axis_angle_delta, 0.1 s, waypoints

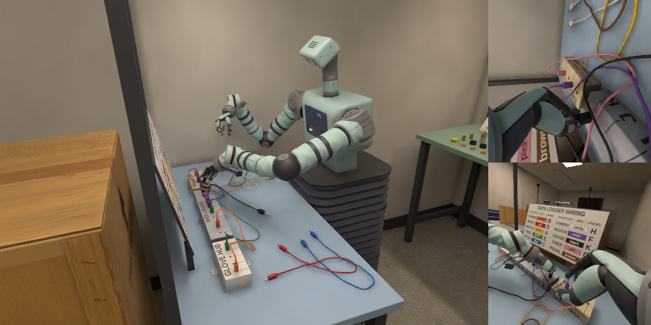R 440 -244 1058, 1 64 -77, 95 24 21, 14, tips 13 21 105, 13 58 105, 6 36 63. L 594 -71 903, 63 10 -77, -16 99 -1, 0, tips 13 -33 104, 15 -47 105, 5 -36 58. Base. Camera 760 1172 1535, -25 -88 -40, -95 29 -5

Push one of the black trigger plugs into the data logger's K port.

right position: 0.0 0.1 0.0; rotation: -0.96 0.11 0.26 0.9; gripper: 1.4; thumb: 0.0 -0.1 -0.1; index: 0.0 0.1 0.0; middle: 0.0 0.0 0.0
left position: 0.0 0.0 -0.1; rotation: -0.17 -0.39 0.90 0.5; thumb: 0.2 -2.2 -1.0; index: 0.3 2.2 -1.1; middle: 0.0 0.0 -0.3
base: 0.0 -0.1 0.0
